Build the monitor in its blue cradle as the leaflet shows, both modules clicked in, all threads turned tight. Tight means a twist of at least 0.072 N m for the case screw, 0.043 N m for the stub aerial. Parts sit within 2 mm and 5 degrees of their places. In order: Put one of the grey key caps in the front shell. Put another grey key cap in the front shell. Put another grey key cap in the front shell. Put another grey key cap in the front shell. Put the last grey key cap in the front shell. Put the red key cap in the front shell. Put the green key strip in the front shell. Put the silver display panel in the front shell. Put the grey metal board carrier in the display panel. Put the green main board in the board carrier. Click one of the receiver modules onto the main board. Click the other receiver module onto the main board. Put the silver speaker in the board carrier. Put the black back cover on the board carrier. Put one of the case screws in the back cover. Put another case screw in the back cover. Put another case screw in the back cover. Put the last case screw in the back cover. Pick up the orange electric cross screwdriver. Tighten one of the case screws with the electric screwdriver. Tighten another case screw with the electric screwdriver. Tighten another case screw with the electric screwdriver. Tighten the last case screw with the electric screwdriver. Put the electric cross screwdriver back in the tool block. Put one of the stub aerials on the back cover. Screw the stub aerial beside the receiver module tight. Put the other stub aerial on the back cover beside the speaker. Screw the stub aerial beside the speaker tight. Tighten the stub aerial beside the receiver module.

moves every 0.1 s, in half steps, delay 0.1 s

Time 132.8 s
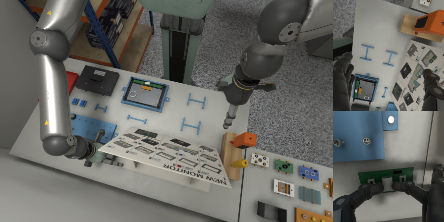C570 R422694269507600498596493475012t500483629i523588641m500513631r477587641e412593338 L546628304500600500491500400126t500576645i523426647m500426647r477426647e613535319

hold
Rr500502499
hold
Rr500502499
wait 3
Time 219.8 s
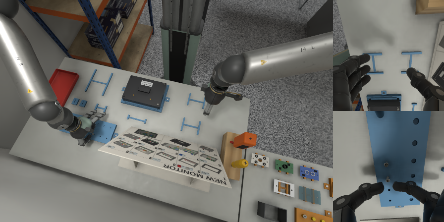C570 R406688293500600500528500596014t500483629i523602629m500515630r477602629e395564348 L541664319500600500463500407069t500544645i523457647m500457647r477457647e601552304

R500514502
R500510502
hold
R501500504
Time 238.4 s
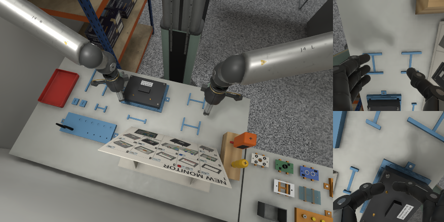C570 R440674340497600501477499597011t500485629i523602629m500514631r477601631e385558356 L541664319500600500463500407069t500544645i523457647m500457647r477457647e601552304

hold
R500500502
hold
hold
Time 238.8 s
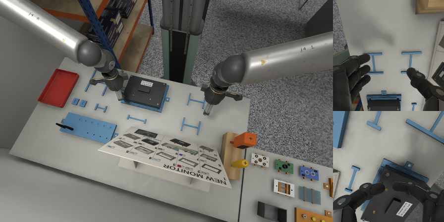C570 R440673340497600501477498597011t500485629i523602629m500514631r477601631e385558356 L541664319500600500463500407069t500544645i523457647m500457647r477457647e601552304

hold
B498505500
B495513500
B491523500
B487532500
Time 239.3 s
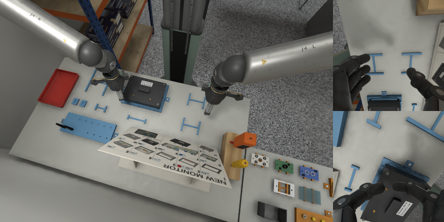C570 R443674340498600501477498597011t500485629i523602629m500514631r477601631e390558356 L543664319501600500463500407069t500544645i523457647m500457647r477457647e607552305

B483540501
B480548501
B478553501
B477557500
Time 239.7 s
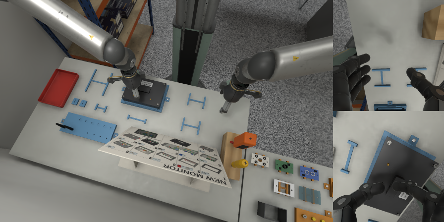C570 R465673343497600501476498597011t500485629i523602629m500514631r477601631e412558358 L565664322500600500463500407069t500544645i523457647m500457647r477457647e629552308

B476559500
B475561501
B474562501
B475561501
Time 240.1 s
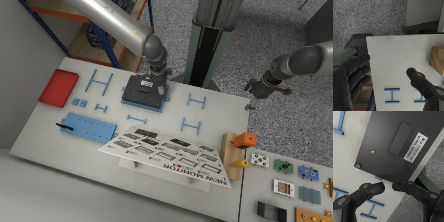C570 R493673346497600501476498597011t500485629i523602629m500514631r477601631e441558362 L593664325500600500463500407069t500544645i523457647m500457647r477457647e657552311

B477557501
B478553501
B481545500
B484538500
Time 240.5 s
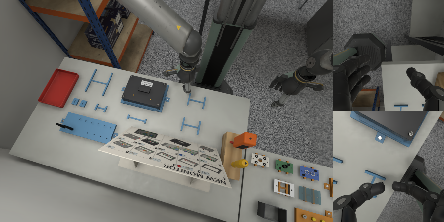C570 R523673349497600501476498597011t500485629i523602629m500514631r477601631e466558364 L624664328500600500464500407069t500544645i523457647m500457647r477457647e683552314

B488530501
B491522501
B495513500
hold
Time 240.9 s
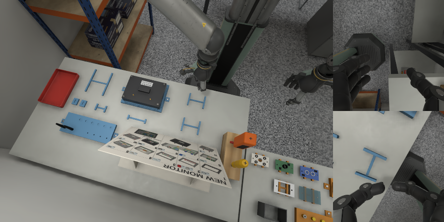C570 R533673350497600501476498597011t500485629i523602629m500514631r477601631e477558366 L634664330500600500464500407069t500544645i523457647m500457647r477457647e693552315

hold
hold
hold
hold
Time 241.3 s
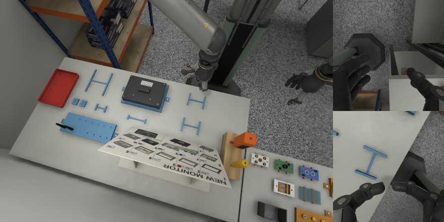C570 R532673350497600501476498597011t500485629i523602629m500514631r477601631e477558365 L633664330500600500464500407069t500544645i523457647m500457647r477457647e694552315

hold
hold
hold
hold
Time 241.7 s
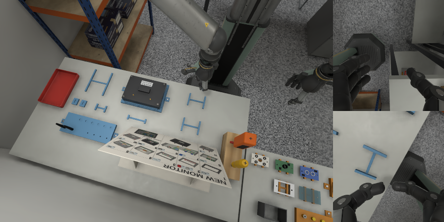C570 R533673350497600501476498597011t500485629i523602629m500514631r477601631e477558365 L634664330500600500464500407069t500544645i523457647m500457647r477457647e694552315

hold
Rt500496505i500498502m500505504r500499500
Rt500480515i500490509m500521515r500492506
Rt500458518i500480514m500543518r500486510
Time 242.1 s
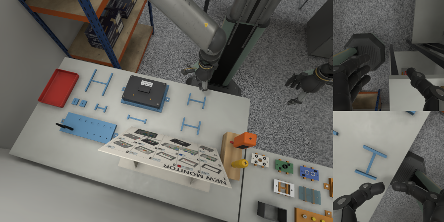C570 R533673350497600501476498597024t500479635i523600631m500521637r477596635e477558365 L634664330500600500464500407069t500544645i523457647m500457647r477457647e694552315

Rt500449511i500475515m500550510r500481511
Rt500458502i500480510m500534502r500488506
Rm500517498
Rt500488497i500498499m500509498
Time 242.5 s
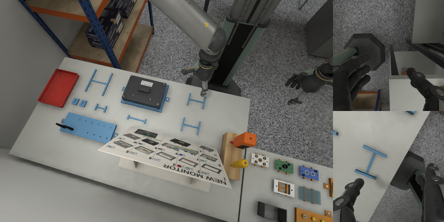C570 R533673350497600501476498597118t500432647i523574648m500567648r477577647e477558365 L634664330500600500464500407069t500544645i523457647m500457647r477457647e694552315

Rr500498500
R500496502t500499499i500500499m500501499r500496500
R500478502t500504500i500496500m500496500r500493501
R500454502t500508500i500493500m500492500r500492500
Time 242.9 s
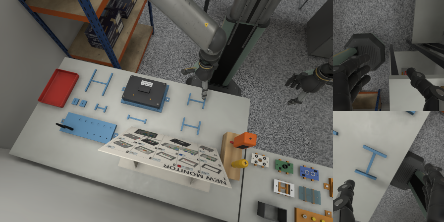C570 R533673350497600501476498597126t500426645i523573647m500572647r477573647e477557365 L634664330500600500464500407069t500544645i523457647m500457647r477457647e694552315

R498426502t500510500i500491500m500490500r500491500
R500404502t500510500i500490500m500490500r500490500
R500394502t500508500i500490500m500490500r500490500
R500392502t500507499i500489499m500490499r500489499e491426506 Le496500499
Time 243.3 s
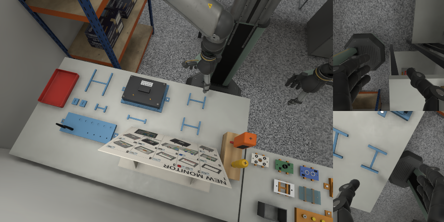C570 R533655350498600501476499597105t500437646i523561647m500560647r477561647e473545367 L634664330500600500464500407069t500544645i523457647m500457647r477457647e694552315

R504396491500496500500t500506499i500489499m500490499r500489499
R511402477500488500500t500506500i500489500m500490500r500489500
R523430450502478502500t500507499i500489500m500490500r500489500
R535462420502466500500t500508500i500489500m500489500r500489500
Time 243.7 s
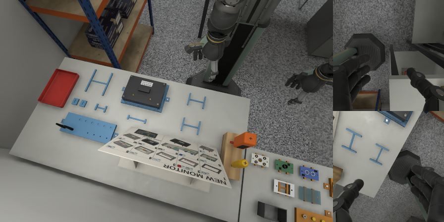C570 R535633346498600500470499595086t500444645i523548646m500547647r477548646e475531366 L634664330500600500464500407069t500544645i523457647m500457647r477457647e694552315

R544484404502460500500t500509500i500495500m500495500r500495500
R545496402500458500500t500510500i500495500m500495500r500495500e565488442
R546500404500458498500t500510500r500496500e568490446
R542498406500460498500t500500499i500499500m500499500r500499500
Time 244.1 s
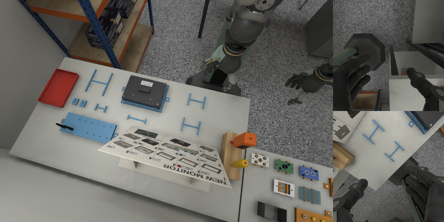C570 R544630325498600501443498582068t500454645i523539646m500539647r477539646e489528354 L634664329500600500464500407069t500544645i523457647m500457647r477457647e694552315

R542498404498460498500t500502500i500496500m500496500r500497500
R542500406497460497500t500502500i500499500m500499500r500499500
R542500406498458498500t500505500i500499500m500499500
R543500402498458498500t500505500
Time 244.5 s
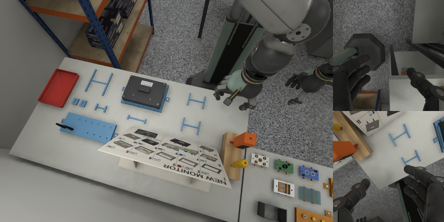C570 R553630303499600501421499561063t500457645i523537646m500537647r477537646e505528345 L634664330500600500464500407069t500544645i523457647m500457647r477457647e694552315

R544500404498460498500t500502500i500499500m500499500r500499500
R540502407500460498500t500503500i500498500m500498500r500498500
R531510427498468498500t500502500i500500501m500501500r500500501
R520522452498478498500i500501500m500501500
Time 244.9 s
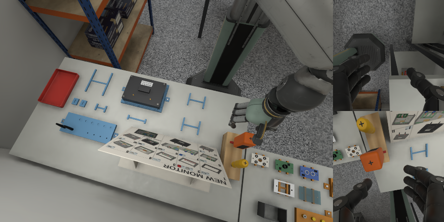C570 R563631282500600501406500534058t500460645i523536646m500536647r477536646e526531338 L634664330500600500464500407069t500544645i523457647m500457647r477457647e694552315

R507520478498488498500i500501500m500501500r500501500
R499506496
hold
hold
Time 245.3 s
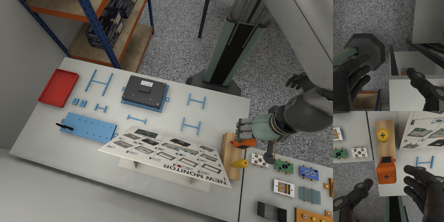C570 R565634277501600500404501527058t500461645i523537647m500537647r477537647e530533337 L634664330500600500464500407069t500544645i523457647m500457647r477457647e693552315

hold
hold
R503520497500500502500
R507544494
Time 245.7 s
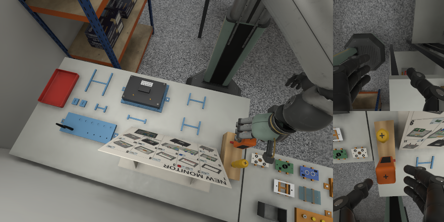C570 R565636276500600500404500527058t500461645i523537647m500537647r477537647e531534337 L634664330500600500464500407069t500544645i523457647m500457647r477457647e694552315

R505560497
R500562500
R499550504
R497536505
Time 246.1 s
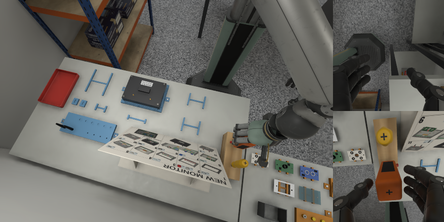C570 R566648276500600501404500527058t500461645i523537647m500537647r477537647e536544336 L634664330500600500464500407069t500544645i523457647m500457647r477457647e694552315

R499516504
hold
R499498504
hold
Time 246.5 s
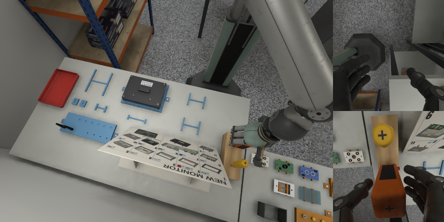C570 R566651276500600500404500527058t500461645i523537647m500537647r477537647e537545336 L634664330500600500464500407069t500544645i523457647m500457647r477457647e694552315

hold
hold
R497498505
hold
R497498505
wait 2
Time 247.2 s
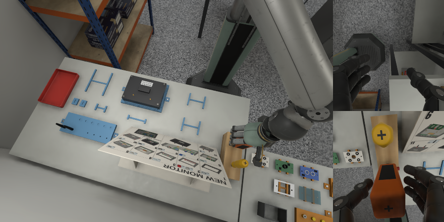C570 R566651276500600500404500527058t500461645i523537647m500537647r477537647e536545336 L634664330500600500464500407069t500544645i523457647m500457647r477457647e694552315

hold
Rt500504500i500496500m500496500r500496500
Rt500505500i500495500m500495500r500495500
Rt500505500i500495500m500495500r500495500
Rt500505500i500495500m500495500r500495500
Rt500505500i500495500m500495500r500495500
Rt500505500i500495500m500495500r500495500
